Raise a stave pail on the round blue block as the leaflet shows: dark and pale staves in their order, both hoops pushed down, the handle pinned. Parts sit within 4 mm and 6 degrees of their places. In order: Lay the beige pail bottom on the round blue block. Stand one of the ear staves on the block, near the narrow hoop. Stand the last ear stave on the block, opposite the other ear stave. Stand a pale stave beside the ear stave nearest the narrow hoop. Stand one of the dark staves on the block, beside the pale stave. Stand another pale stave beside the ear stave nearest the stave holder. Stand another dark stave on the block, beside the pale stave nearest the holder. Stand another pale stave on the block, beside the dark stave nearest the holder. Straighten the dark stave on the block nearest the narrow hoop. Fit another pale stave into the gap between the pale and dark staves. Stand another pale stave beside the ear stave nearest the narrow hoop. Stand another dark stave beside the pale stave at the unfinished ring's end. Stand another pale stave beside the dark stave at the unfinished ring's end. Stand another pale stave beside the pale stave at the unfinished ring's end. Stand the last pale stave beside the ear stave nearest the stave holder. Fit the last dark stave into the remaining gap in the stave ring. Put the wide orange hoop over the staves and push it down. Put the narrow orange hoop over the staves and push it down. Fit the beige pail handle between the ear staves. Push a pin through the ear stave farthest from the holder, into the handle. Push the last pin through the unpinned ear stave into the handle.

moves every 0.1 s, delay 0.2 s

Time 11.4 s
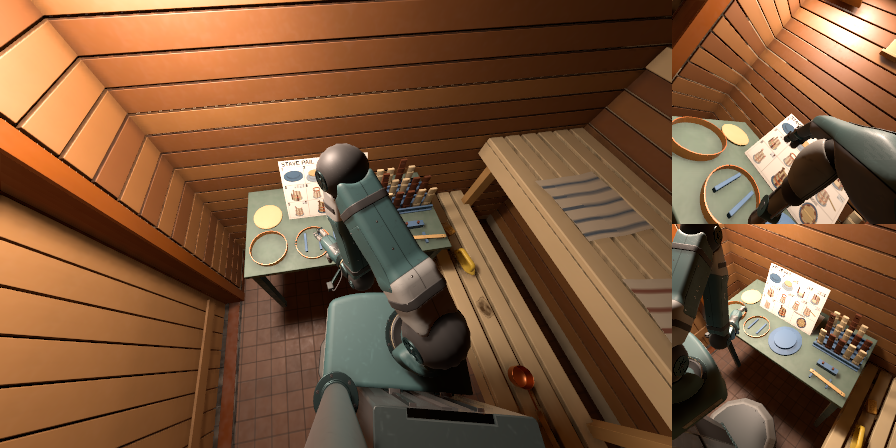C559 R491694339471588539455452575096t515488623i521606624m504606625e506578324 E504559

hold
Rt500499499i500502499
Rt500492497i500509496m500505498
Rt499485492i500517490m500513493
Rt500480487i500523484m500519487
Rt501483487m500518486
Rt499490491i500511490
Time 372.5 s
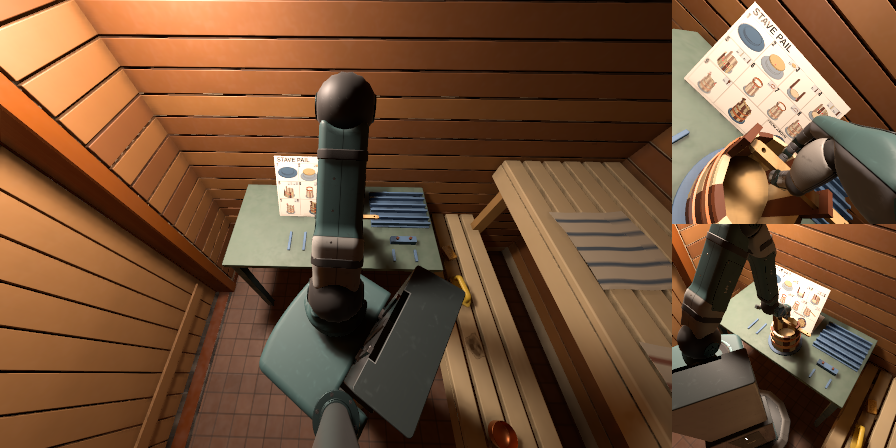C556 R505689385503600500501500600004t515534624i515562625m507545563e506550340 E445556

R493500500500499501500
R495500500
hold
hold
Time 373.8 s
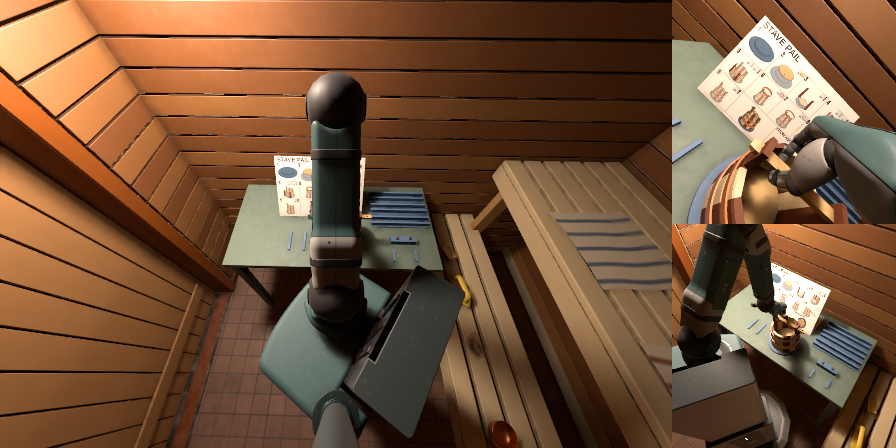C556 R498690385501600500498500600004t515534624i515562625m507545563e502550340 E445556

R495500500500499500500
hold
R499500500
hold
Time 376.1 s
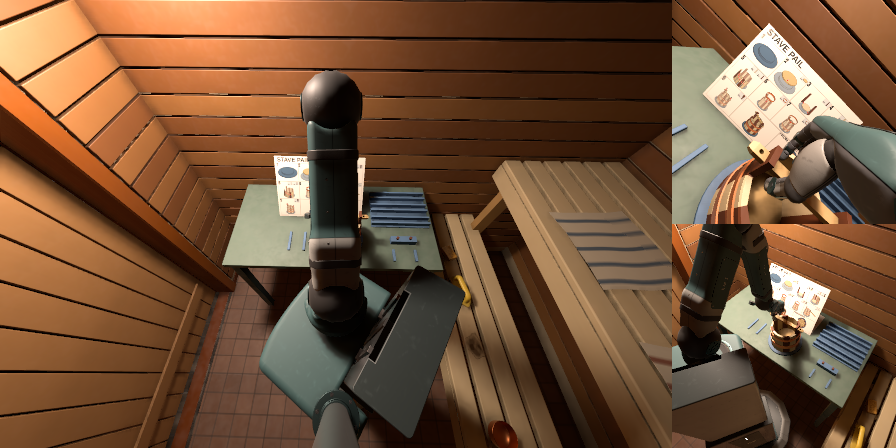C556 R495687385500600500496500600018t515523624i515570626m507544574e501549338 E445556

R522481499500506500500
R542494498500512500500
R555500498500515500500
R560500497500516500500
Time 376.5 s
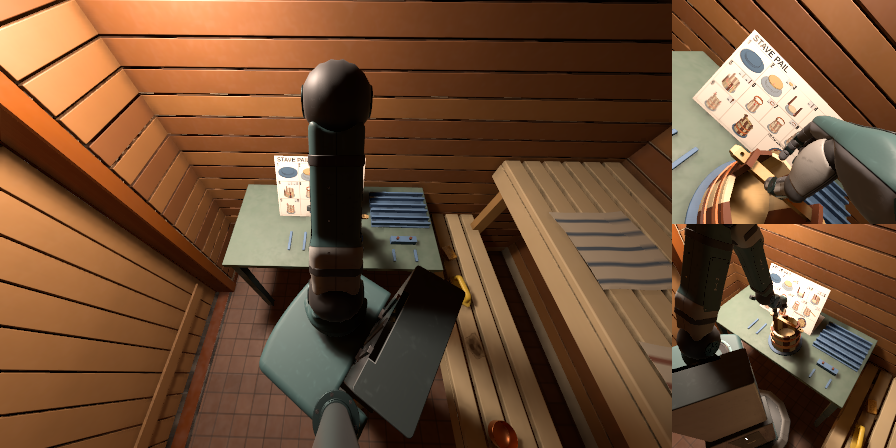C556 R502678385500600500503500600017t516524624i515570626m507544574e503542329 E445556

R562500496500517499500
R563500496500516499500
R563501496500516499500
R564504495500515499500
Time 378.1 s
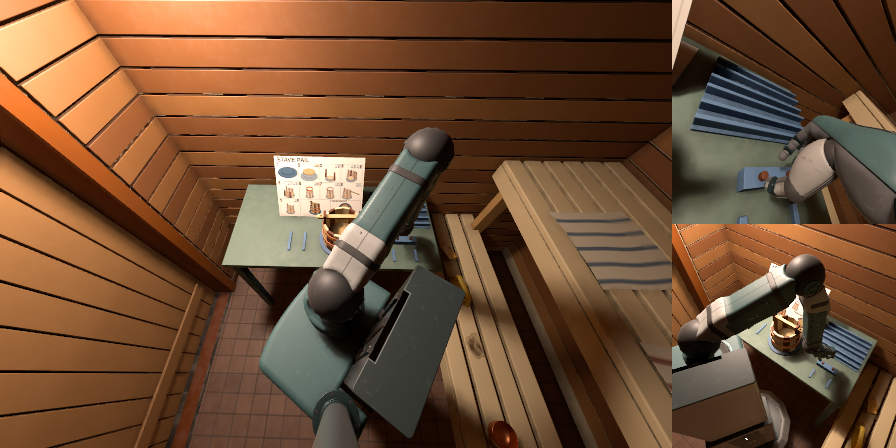C556 R574717382500600500561501579017t516524624i515570626m507544574e549576344 E445556

hold
hold
R500508500t500503499i500496499
R500515500t500507499i501492499m500500498
R500517500t500502500i500497500m499500500
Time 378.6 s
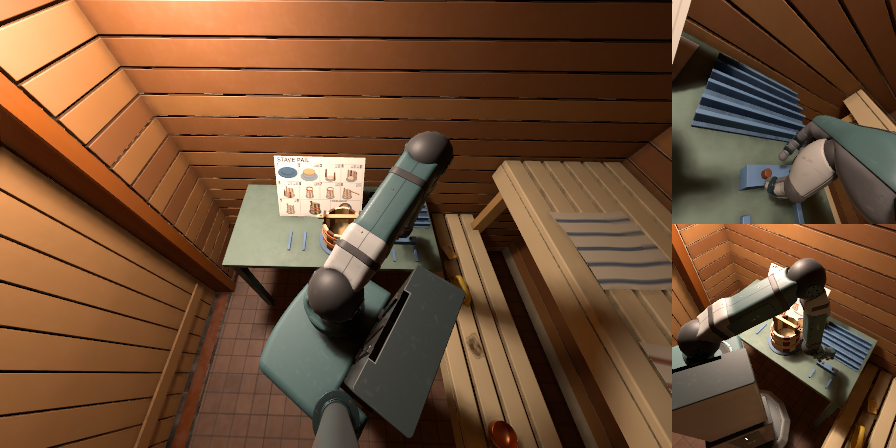C556 R574718382500600500561500579017t516524624i515570626m507544574e550579345 E445556

R500515500t500504499i500496499m500500499
R500509500t499497501i499503501m500500501
Rm500500501
hold
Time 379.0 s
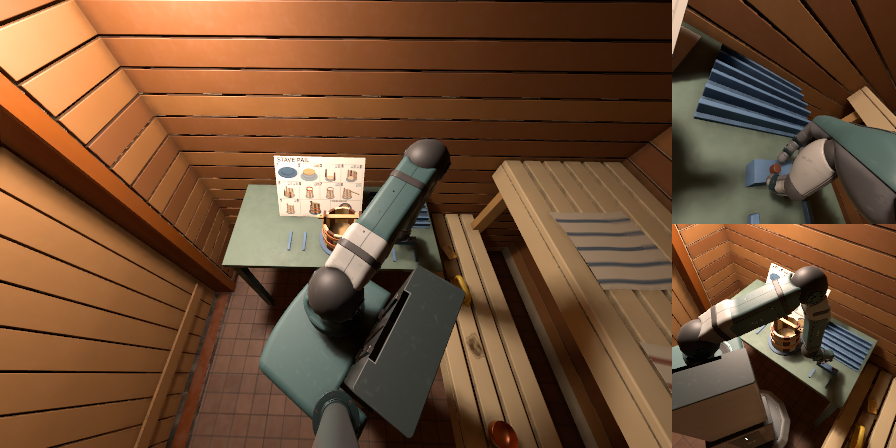C556 R574725382500600500561500579011t516529624i516565625m506544573e552585347 E445556

Rt500505500i500495500
hold
Rt500506500i500493500
Rt500500499i501493500
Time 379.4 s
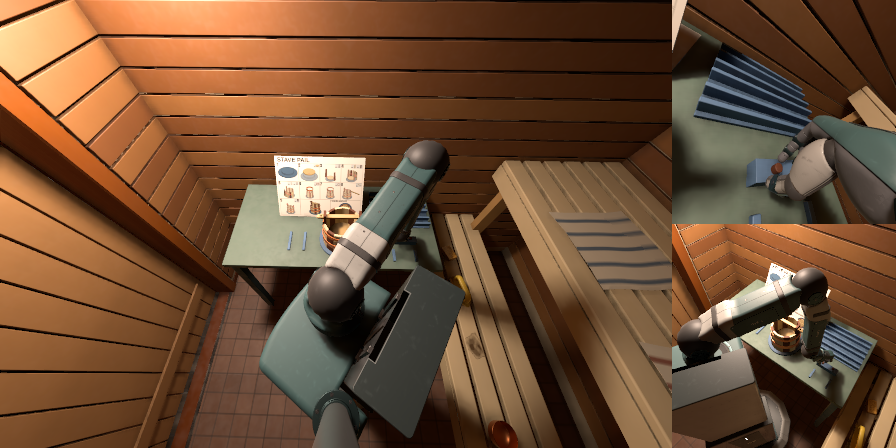C556 R575726382500600500561500579011t515529625i515565626m506544574e552586347 E445556

Rt500498500i501493500
Ri501491499
Ri501490499
R499502498t500502500i501493498
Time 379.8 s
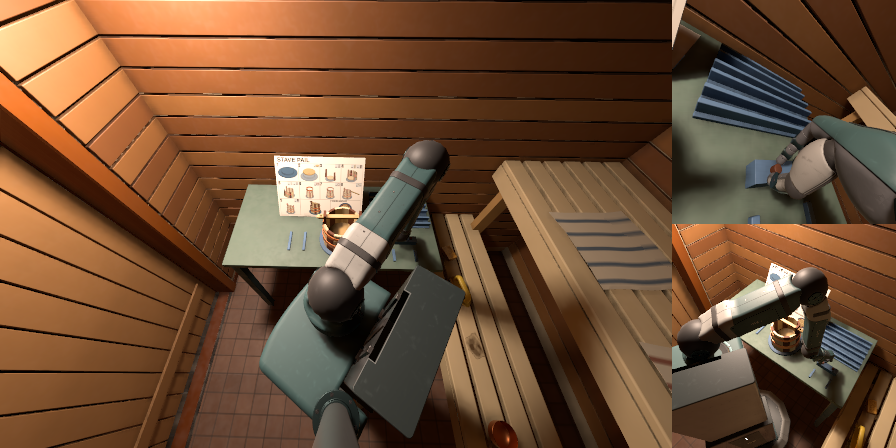C556 R575725382500600500561499579007t515530624i515560627m506544574e552586347 E445556

Rt501506499i502491497m500500499
Rt501510497i502488495m500500497
Rt501511497i502488495
Ri502489495m500500497
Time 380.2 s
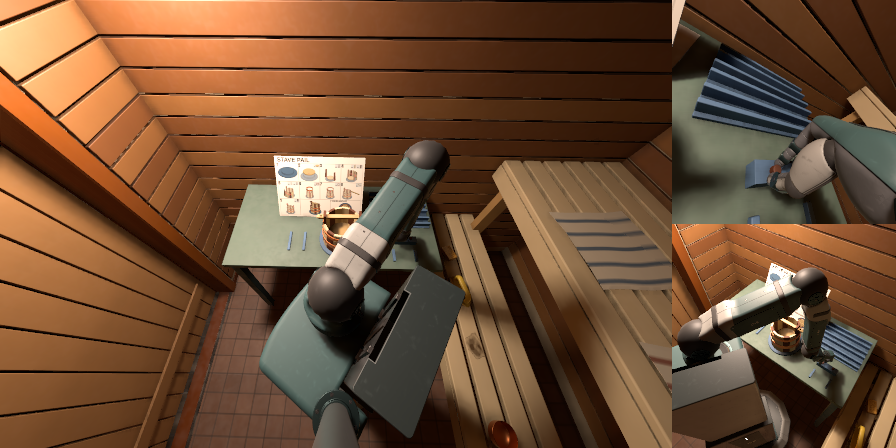C556 R575725382500600500561499579003t515531624i516555626m506544574e552586347 E445556

Rm500500497
Rm500500497
Rt501509497m500500497
R499500499
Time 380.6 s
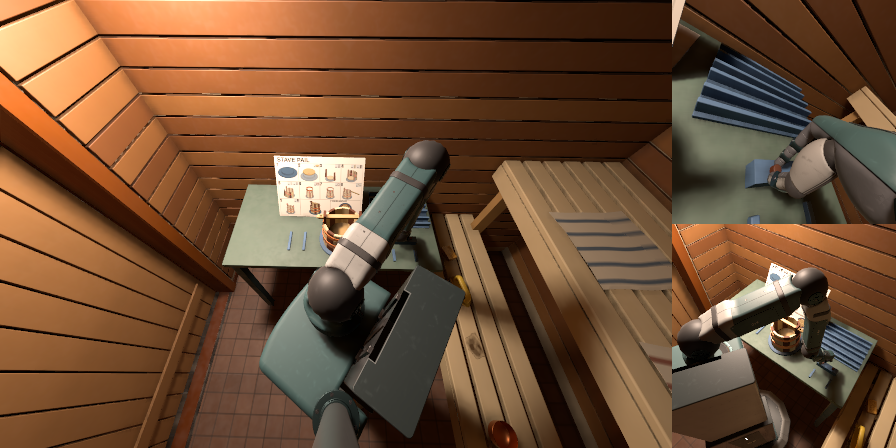C556 R575725382500600500561499579003t515532624i516556626m506544570e552586347 E445556

R499494499t501508498m500500497
R499485499
R499476499
R499470500t501509498i501489496m500500497
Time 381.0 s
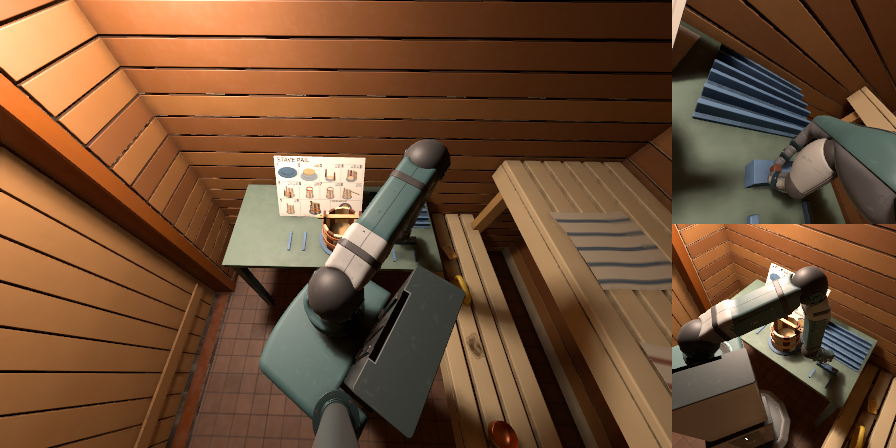C556 R574724382500600500561500579003t515532624i517556626m506544567e552585346 E445556

R500458501
R500447500
R499440500t502511497m500501499
R497438500
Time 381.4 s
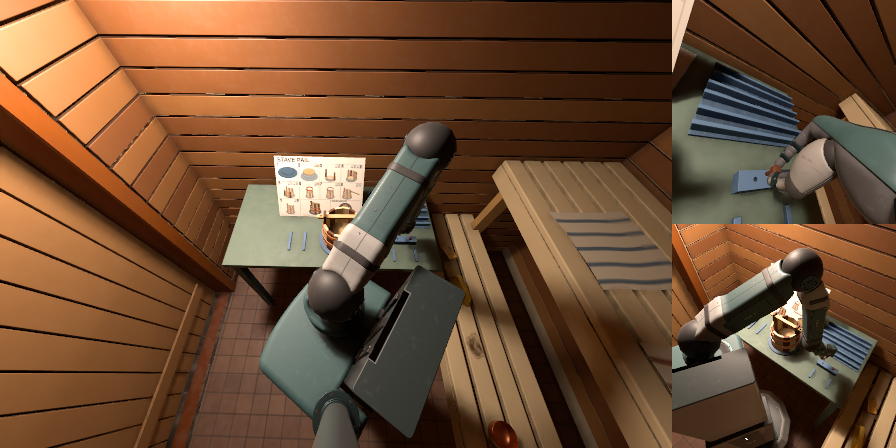C556 R574708382500600500561500579003t515531624i516555625m506544564e548572342 E445556

R490439501499498500500
R480443502499496500500
R465453503500493500500
R451466503500490500500
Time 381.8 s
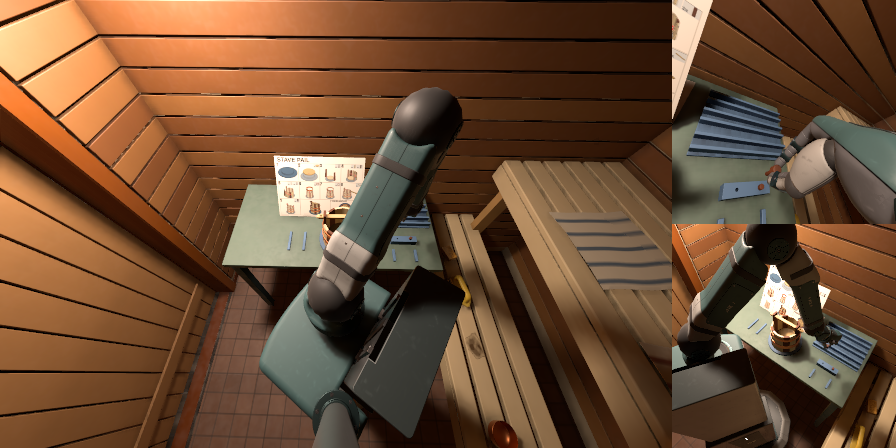C556 R571681382500600500559500580003t515531624i516555626m506545563e537551329 E445556

R442481504499487500500
R437493505499485501500
R434498506500484501500
R434500506500484501500
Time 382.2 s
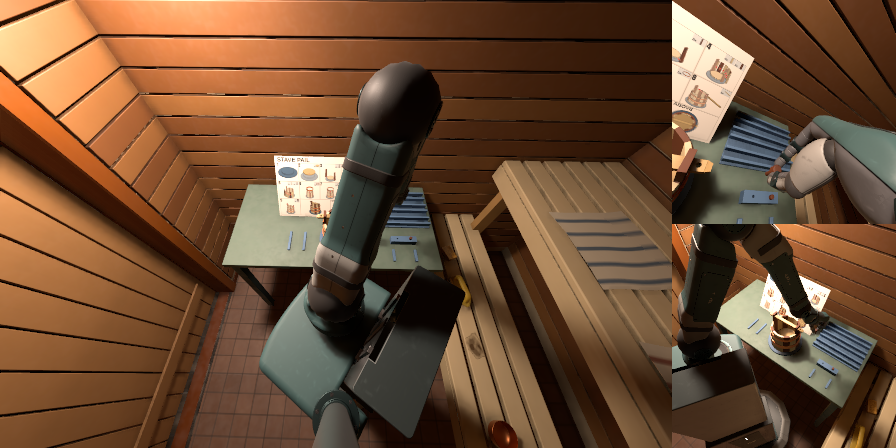C556 R547668383501600500543500590003t515531624i516555626m506545563e519538317 E445556

R433501506500483501500
R432501506500482501500
R431500506500482501500
R431501505500482501500
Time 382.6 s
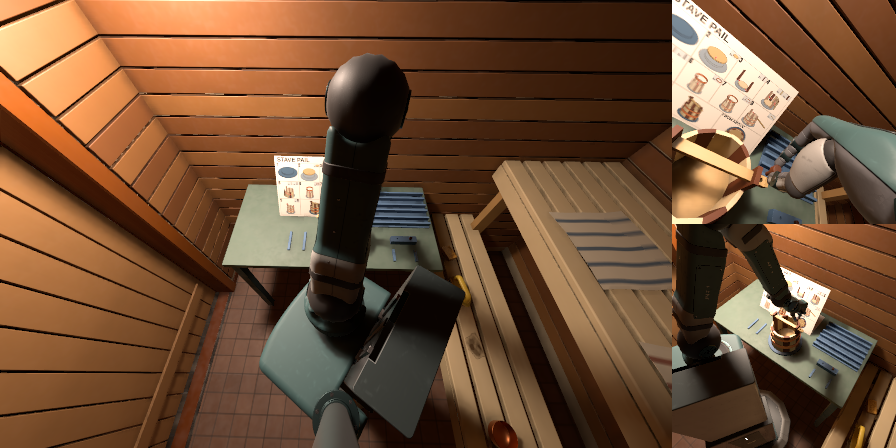C556 R523668384501600500522500598003t515531624i516555626m506545563e512537317 E445556

R434501504500483501500
R440502504500485501500
R455508503500489501500
R472514501500493501500
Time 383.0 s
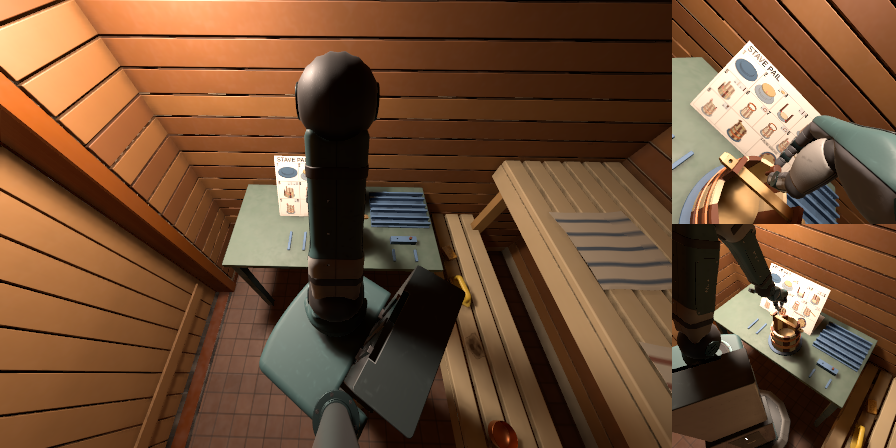C556 R497668386501600500496500600003t515531624i516555626m506545563e503536318 E445556

R485517501
R493518501
R497512500
hold
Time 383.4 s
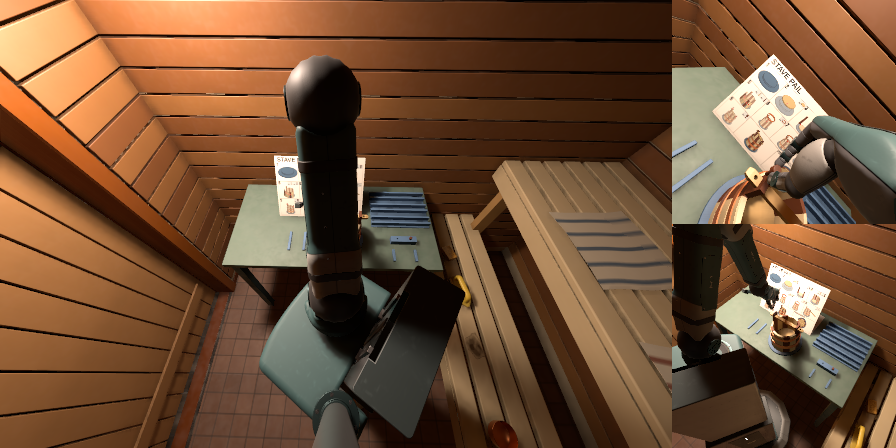C556 R487674386500600500488500599003t515531624i516555626m506545563e498539323 E445556

hold
hold
R499501500499499500500
R499503500497498499500
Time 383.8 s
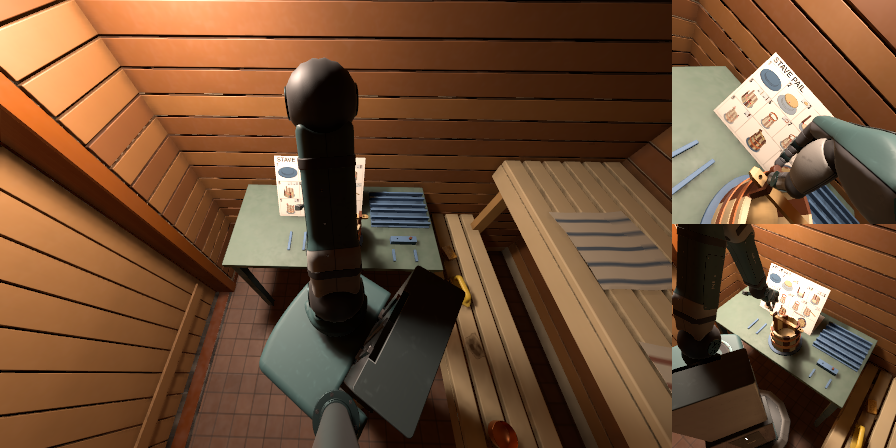C556 R487676386500600500488500599003t515531624i516555626m506545563e498541327 E445556

R499504500496498498500
R498504500496498499500
R499504501i502491497
R501504502
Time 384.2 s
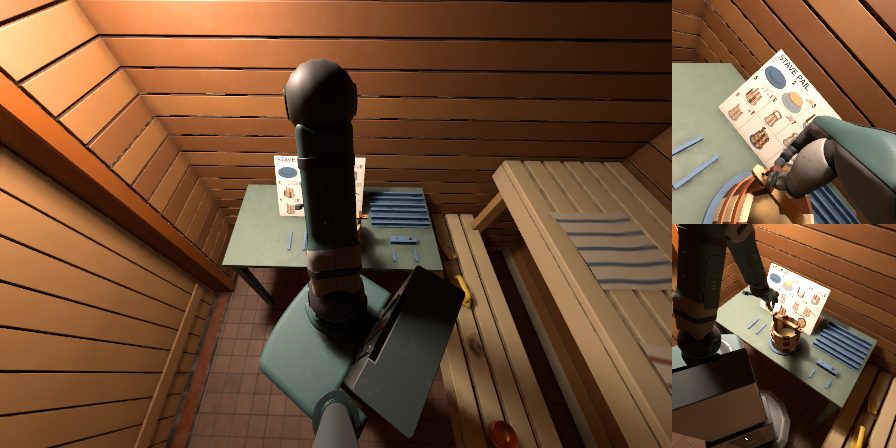C556 R486677386502600496485504599003t515531624i516555626m506545563e497542327 E445556

R501503502499500500500
R501503502
R501504502500500500500
R501504501
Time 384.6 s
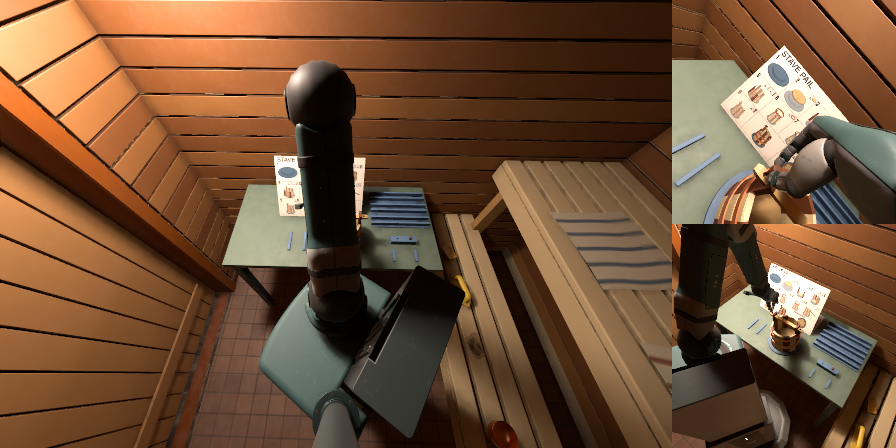C556 R486679386503600494485507599003t515532624i517555626m506545563e497543329 E445556

R501503501
R500502500
hold
hold
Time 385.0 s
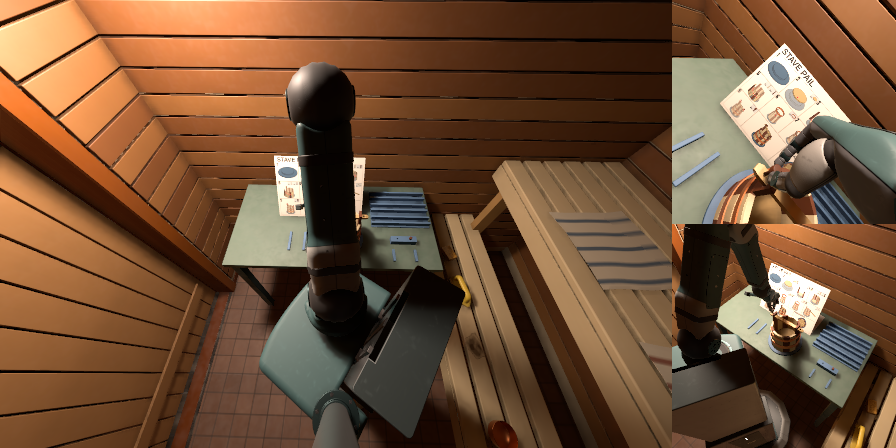C556 R487680387503600494485506599003t515532624i517555626m506545563e497544331 E445556

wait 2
R500503500
R500506500
R500507500
R500507500
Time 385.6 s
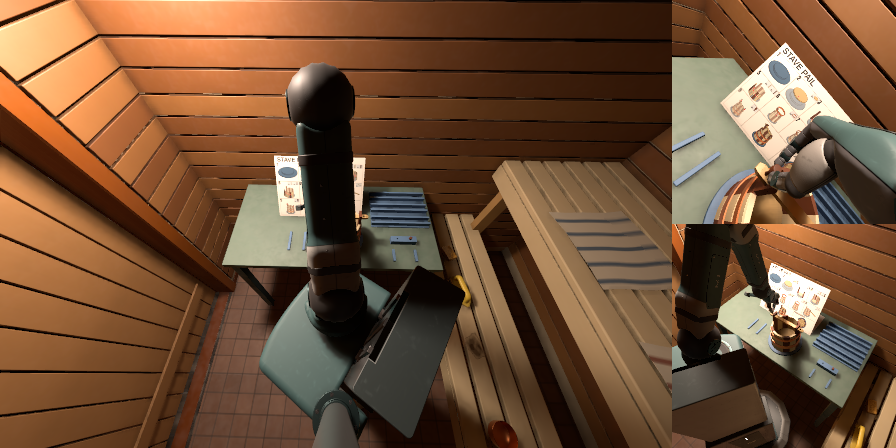C556 R486682387503600494485507599003t515532624i517555626m506545563e497544332 E445556

R500507500
R500506500t502508498i500493498
Rt501503499i500497499
Rt500499500i500501500
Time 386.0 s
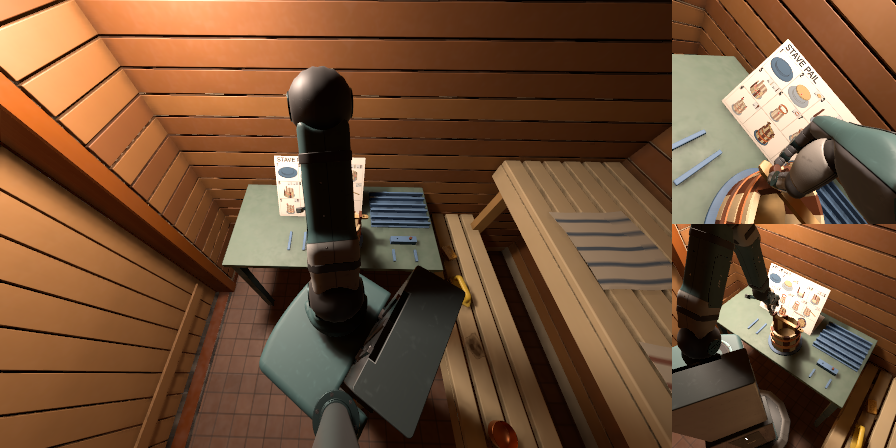C556 R486685387503600494485507599003t515532624i517555626m506545563e497546334 E445556

Rt500496500i501503500
Rt500495500i500505500
Rt500491500i499512499m500498503
Rt500495500i499510499m500498505
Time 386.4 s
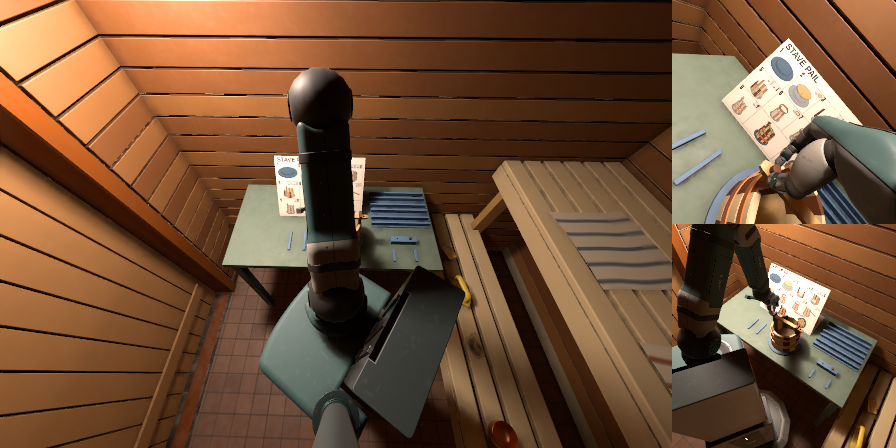C556 R486685387503600494485506599007t515530624i517558626m506545563e497547335 E445556

Rt500499500i499506499m500499507
Rt500502500m500500506
R500497500i499500500m500501506
R500493500m500500502
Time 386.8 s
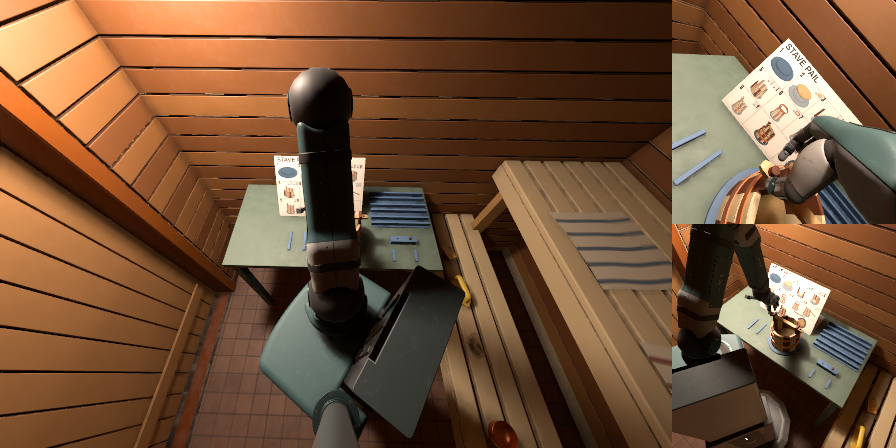C556 R486685387503600494485506599016t515524624i516568625m506543569e497547335 E445556

R500491500m500500502
R501492499m500500502
hold
R500498500
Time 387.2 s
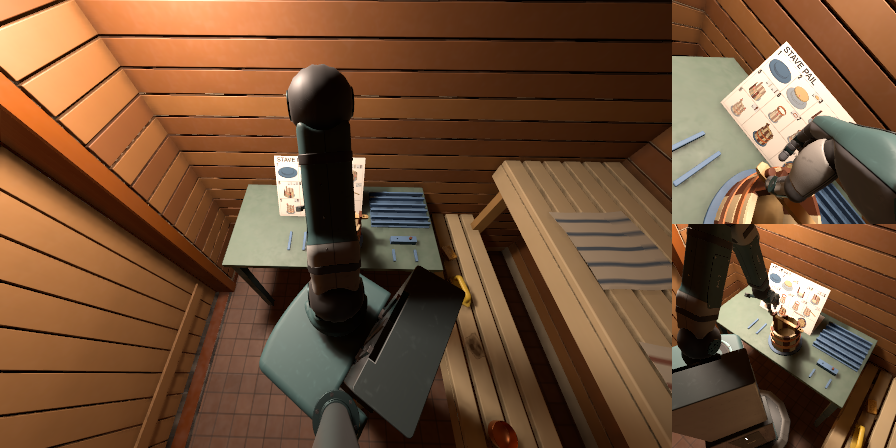C556 R486682387503600494485506599015t515526624i515568625m506543573e497545333 E445556

hold
hold
R500493500
R503486500500501500500t500499500i500501500
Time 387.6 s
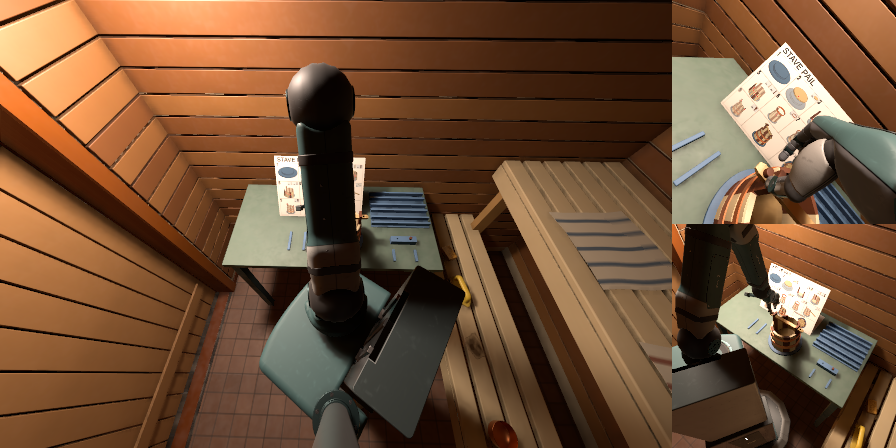C556 R487681387503600494485506599015t515526624i515568625m506543574e497544332 E445556

R520487499500506500500
R539493498501511500500
R552497497501514500500t500499500
R559499496501516500500
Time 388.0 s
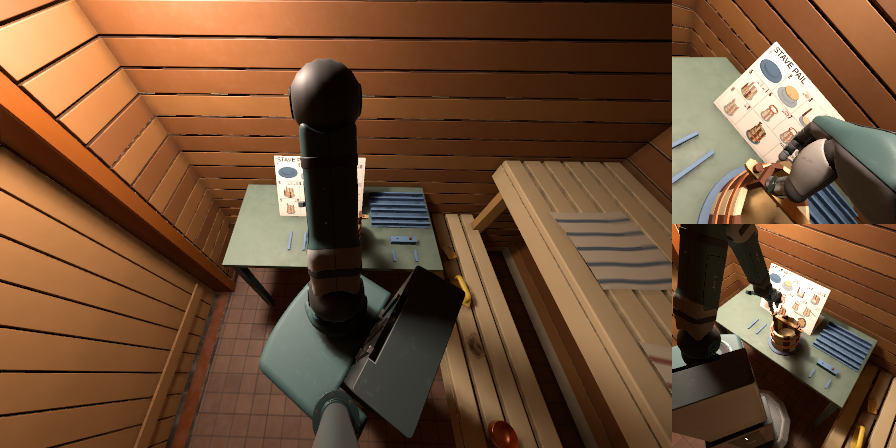C556 R492677387502600494491506599016t515525624i515569625m506543574e499542328 E445556

R562500496501517500500
R563500496501517500500
R565500496501517499500
R565500496501517499500
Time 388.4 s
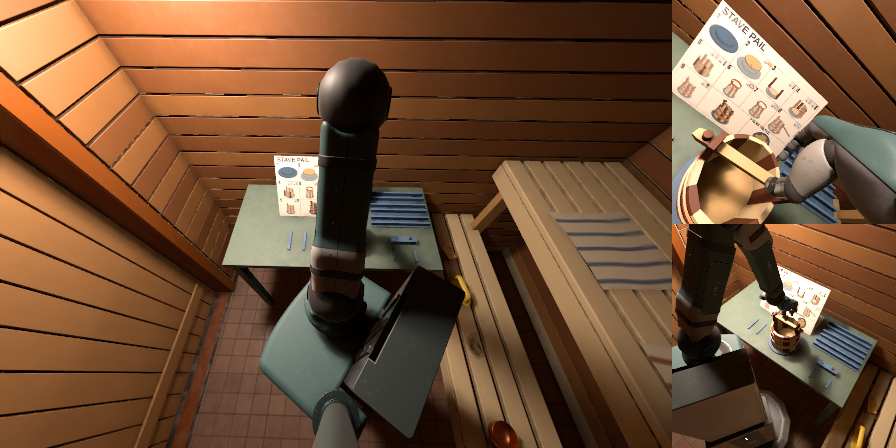C556 R516676385500600495515505599017t515524624i515569625m506543574e509541326 E445556

R565500495501517499500
R564501495501516499500
R564502495501515499500
R564504494501514499500
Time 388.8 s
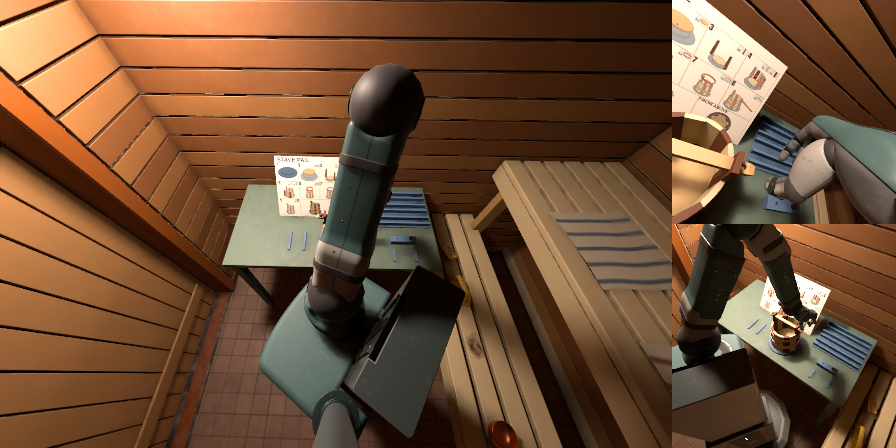C556 R543676384499600497540503592017t515524624i515569625m506543574e520542325 E445556

R563511494501513499500
R560519494501512499500
R554529495501510499500
R546538496501508499500
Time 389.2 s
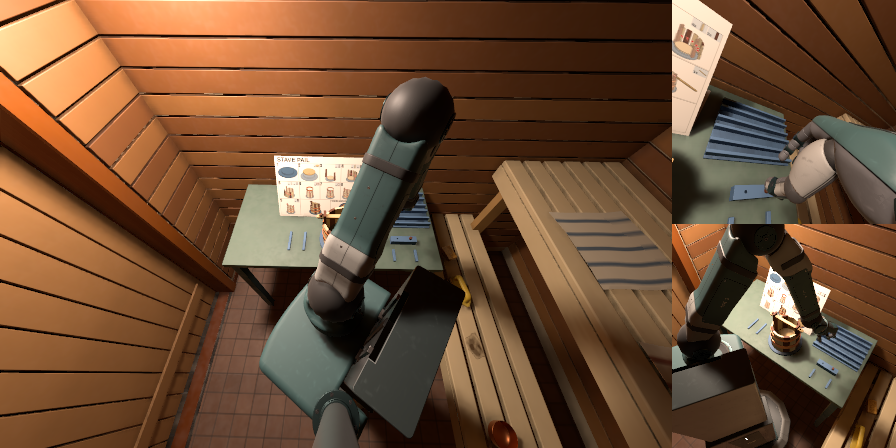C556 R569680383499600498558502582017t515524624i515569625m506543574e532546326 E445556

R536548496501506499500
R526554496501504499500
R516554497501503499500
R508551498
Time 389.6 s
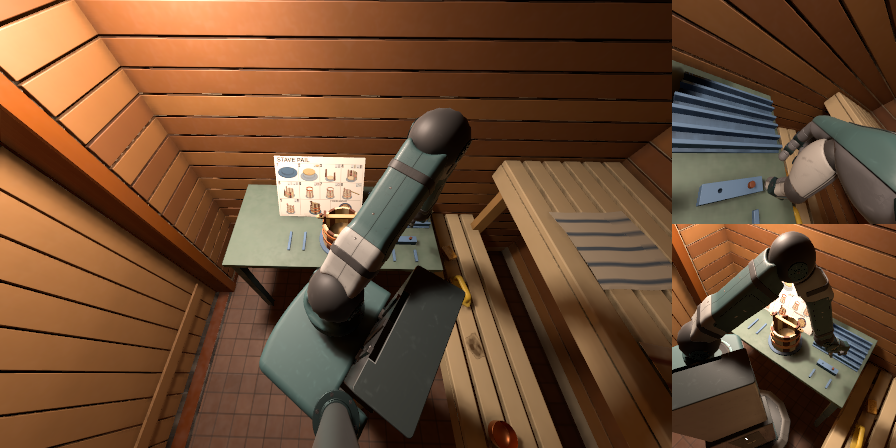C556 R586698382499600499567501574017t515524624i515569625m506543574e546560333 E445556

R503538499
R501524499
R500511499
hold
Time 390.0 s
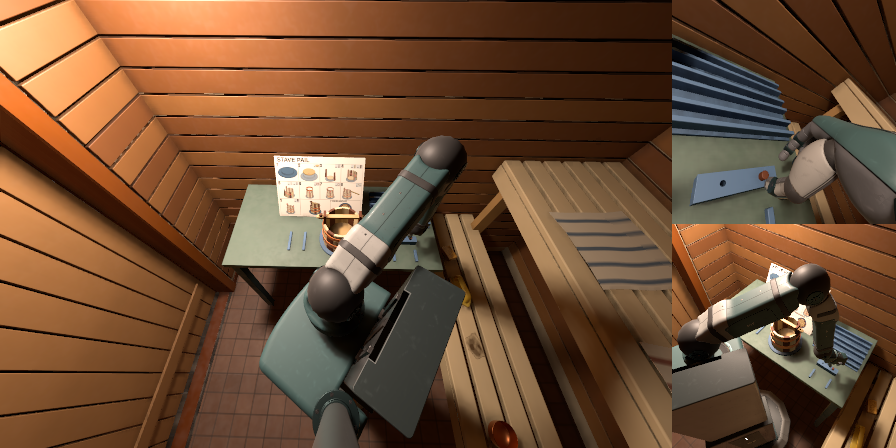C556 R589717382499600500568501573017t515524624i515569625m506543574e555578340 E445556

hold
R500508500
R501515500t500504499i500496499m500500499
R501517500t500499500i500501500m499500500
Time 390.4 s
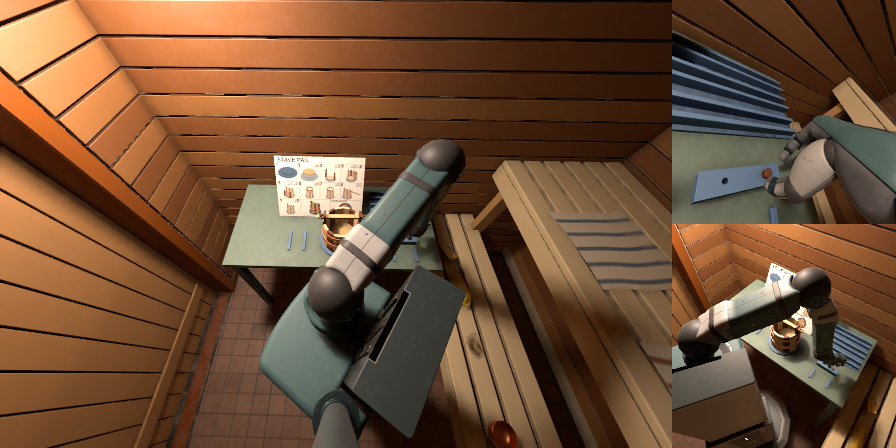C556 R589720382500600500568500573017t515524624i515569625m506543574e557582341 E445556

R500515500t500503500i500497500m500500499
R500509500t501506499i501495499m500500497
Rt501509498i501491498
Rt500509498i501492498m500500497
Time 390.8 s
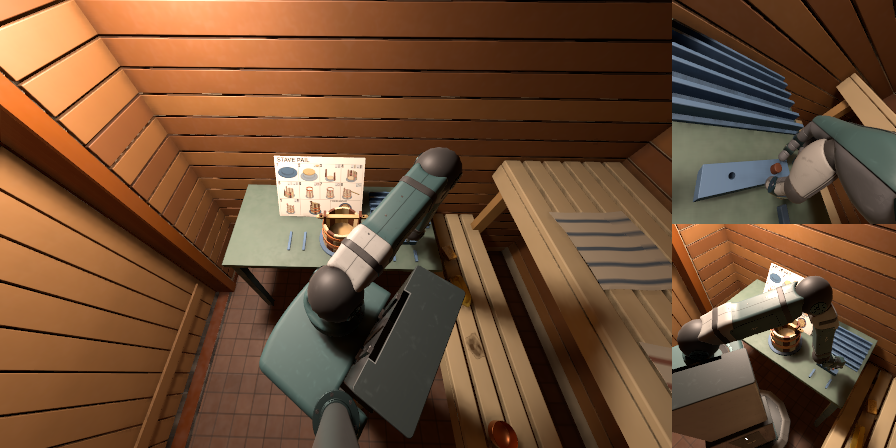C556 R589726382500600500568500573014t515526624i515567625m506543574e558587343 E445556

Rt499500501i499500501m500500503
Ri499502502
Ri499503501
Rt500504499i500497499m500500499
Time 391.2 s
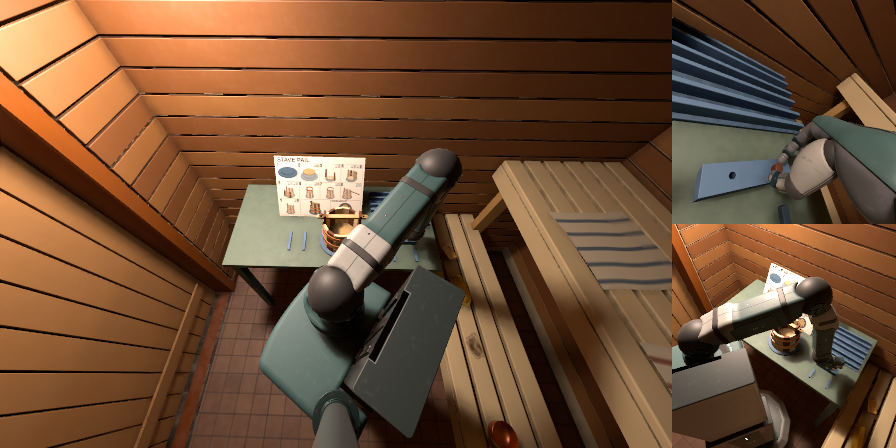C556 R589726382500600500568500573005t515533623i516562624m506543572e558587343 E445556

Rt501509498i501492498m500500497
Rt501509498
Rm500500497
Rt500506498i501494498m500500497
Ri501493498m500500497
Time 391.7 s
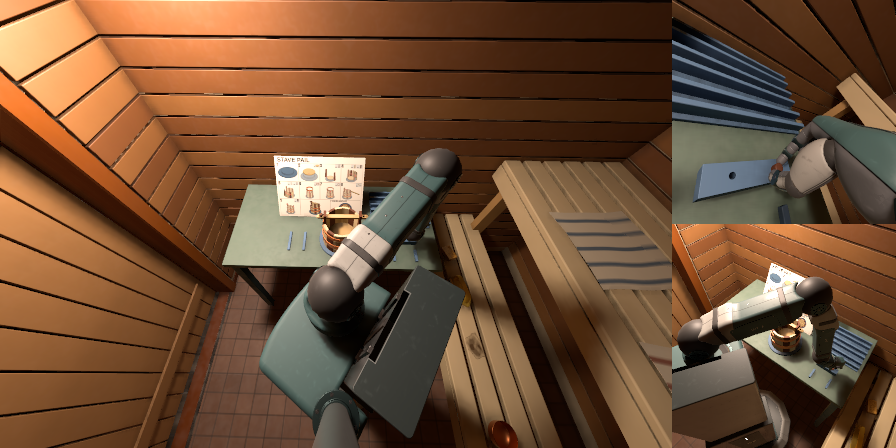C556 R589726382500600500568500573001t516535623i516559624m507543571e558587343 E445556

Rt500507498m500500497
Rm500500497
Rm500500497
Rt501507498m500500497
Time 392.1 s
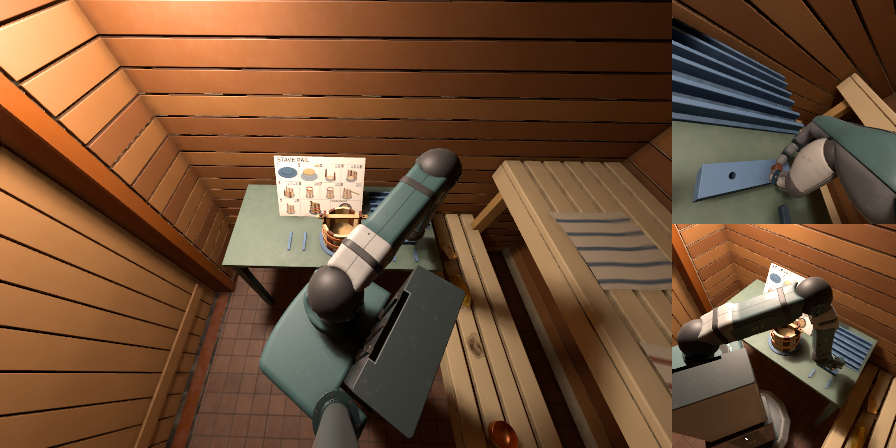C556 R589726382500600500568500573001t515535623i516559624m507543568e558587343 E445556

R500499499
R500492499i501493498m500501498
R500484500
R499476500
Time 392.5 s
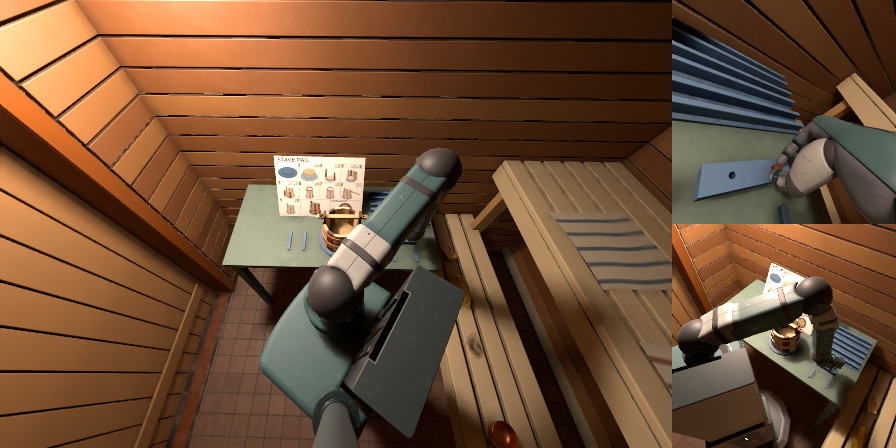C556 R589725381500600500568500573001t515535623i516559624m507543565e558587343 E445556

R499470500
R500458500
R500447500
R499440500
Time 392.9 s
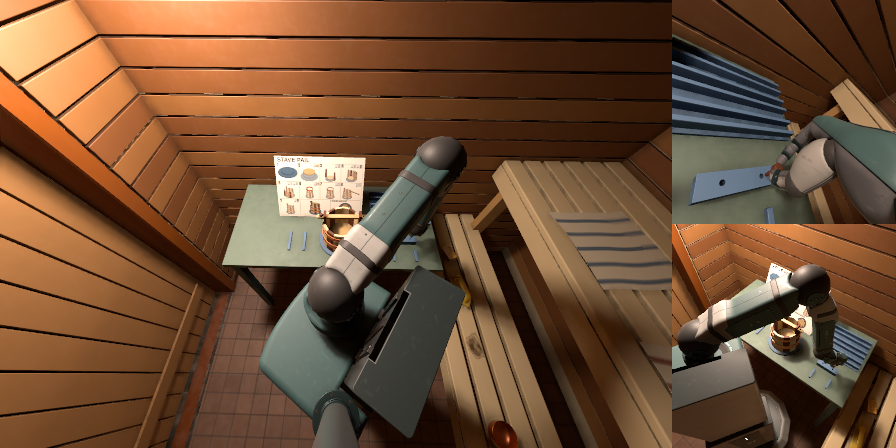C556 R589711382500600500568500573001t515535623i516559624m507544564e554574338 E445556

R495438500500499500500
R483442502500497500500
R469450503499494501500
R454464504499491501500
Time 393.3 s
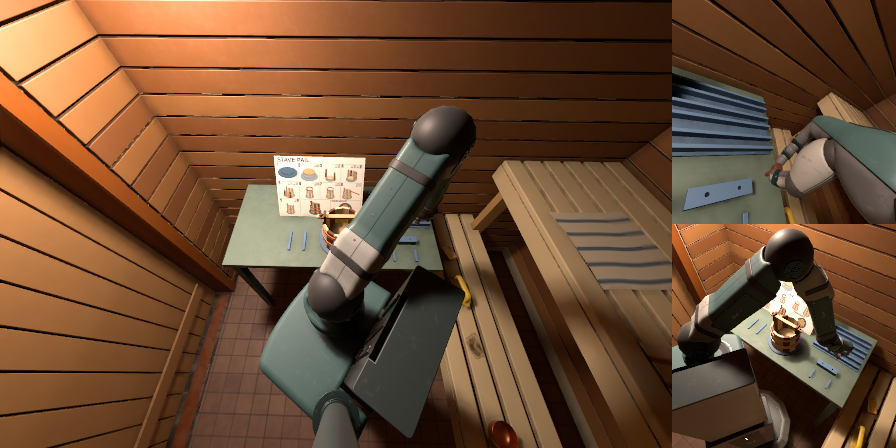C556 R587687382501600501567499574001t515535623i516559624m507544564e546558331 E445556

R444479505500489500500
R439491506500488500500
R436498507499486501500
R434501508499485501500
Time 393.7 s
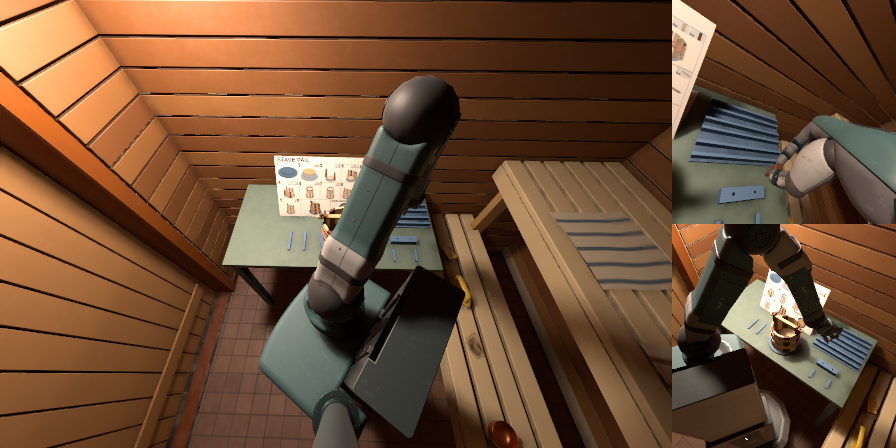C556 R567674383501600500556499583001t515535623i516559624m507544564e532544323 E445556

R435501507500485501500
R444501506500487501500
R455502505500490501500
R472505504500494501500
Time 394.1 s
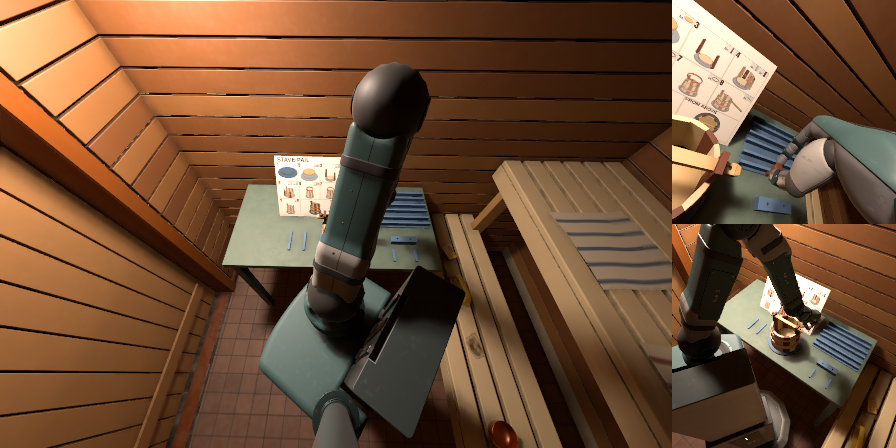C556 R541674385501600500537500593001t515535623i516559624m507544564e521541323 E445556

R487509503
R494507502
hold
hold
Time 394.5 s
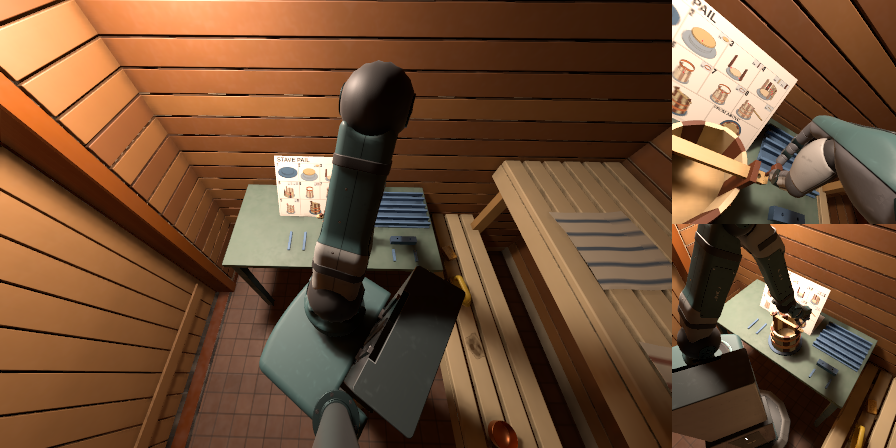C556 R532676386500600499530501595001t515535623i516559624m507544564e516541325 E445556

R499500500500500500500
hold
R499502499501499499500
R497504498502498499500
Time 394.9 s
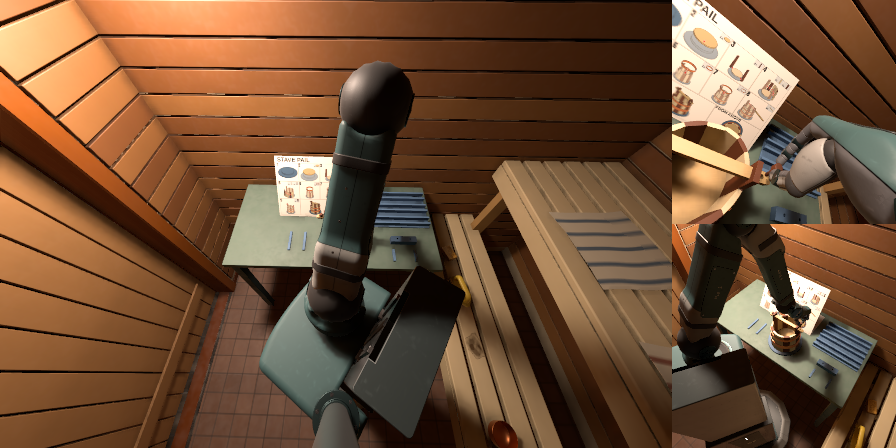C556 R531676386500600499530501595001t515535623i516559624m507544564e516542326 E445556

R498505498502499499500
R500505500
R501505501
R501504501
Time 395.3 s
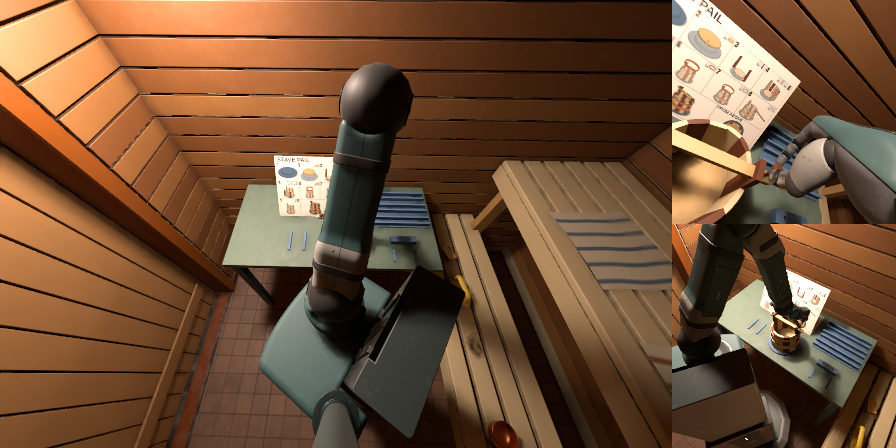C556 R530678385501600502529498596001t515535623i516559624m507544564e517543328 E445556

R501503501
R502503501
R502504501
R501503500
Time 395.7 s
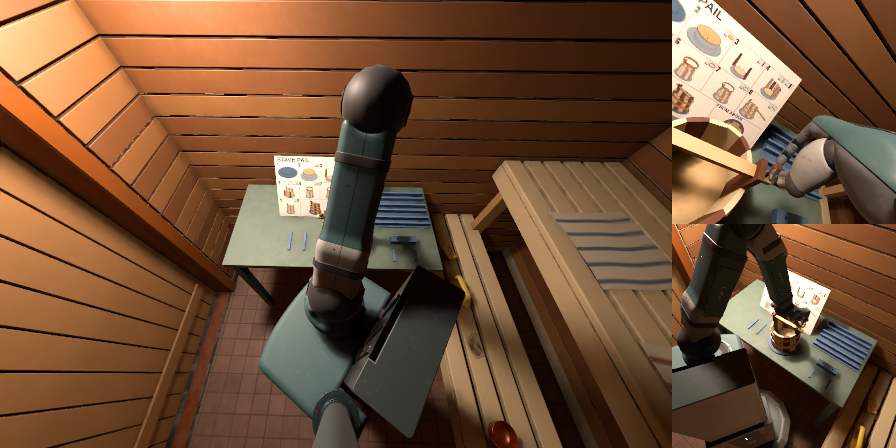C556 R531680386501600502529498596001t515535623i516559624m507544564e517544329 E445556

R500501500
hold
R500500500
hold
R500501500
R500504500
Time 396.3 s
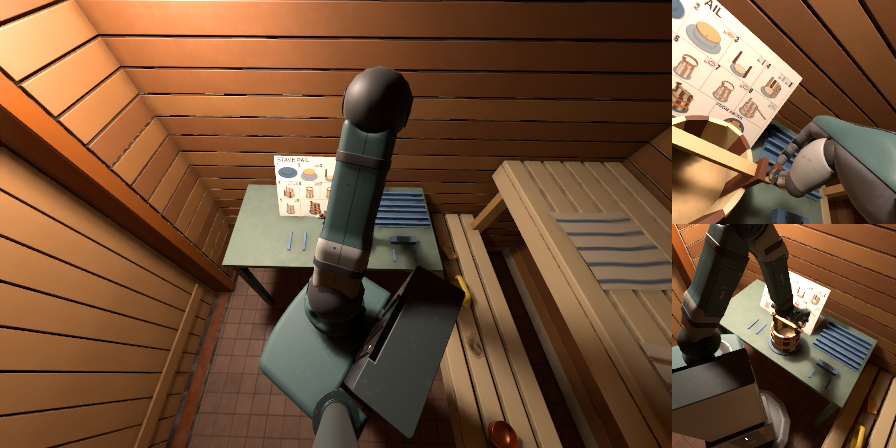C556 R531681386501600502529498596001t515535623i516559624m507544564e518545331 E445556

R500507500
R500508500
R500508499t501505499i501494498m500501499
R500505499t500502500i500498500m500500499
